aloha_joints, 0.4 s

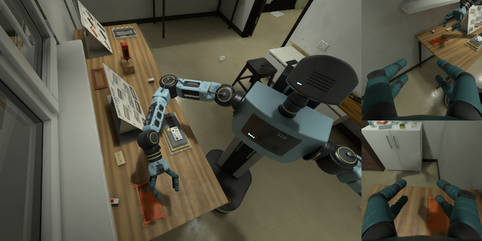R joints 47 74 -52 107 122 -46 36, 516 -203 198, 37 76 -53, 90 -44 0, 58, tips 19 -37 131, 19 37 131, -19 38 131, -19 -38 131. L joints 84 79 -76 99 135 -59 35, 522 256 302, 35 -77 -53, -91 -42 0, 58, tips 19 37 131, 19 -37 131, -19 -37 131, -19 37 131. Torso joints 639. Base. Camera 654 -105 933, -50 -30 -81, -61 79 9
[1.472, 1.381, -1.327, 1.728, 2.349, -1.038, 0.608, 0.52, 0.019, 0.037, 0.131, 0.019, -0.037, 0.131, -0.019, -0.037, 0.131, -0.019, 0.037, 0.131, 0.826, 1.294, -0.911, 1.862, 2.123, -0.801, 0.636, 0.52, 0.019, -0.037, 0.131, 0.019, 0.037, 0.131, -0.019, 0.038, 0.131, -0.019, -0.038, 0.131, 0.639, 0.000, 0.000, 0.000]

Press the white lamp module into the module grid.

[1.471, 1.379, -1.327, 1.726, 2.349, -1.038, 0.608, 0.52, 0.019, 0.037, 0.131, 0.019, -0.037, 0.131, -0.019, -0.037, 0.131, -0.019, 0.037, 0.131, 0.522, 1.543, -0.940, 2.064, 2.541, -0.313, 0.237, 0.55, 0.019, -0.039, 0.131, 0.019, 0.039, 0.131, -0.019, 0.039, 0.131, -0.019, -0.039, 0.131, 0.639, 0.000, 0.000, 0.000]
